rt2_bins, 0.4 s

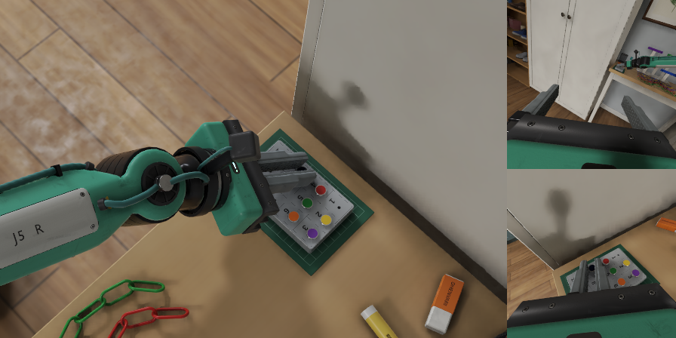R 474 -679 36, 79 -32 -53, -38 -92 0, 12. L 455 74 154, 37 -92 -15, -91 -39 13, 110. Camera 154 -887 886, 31 26 -91, 70 -71 3

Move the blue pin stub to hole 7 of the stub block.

0 128 127 128 128 128 128 234 128 128 128 128 128 128 0
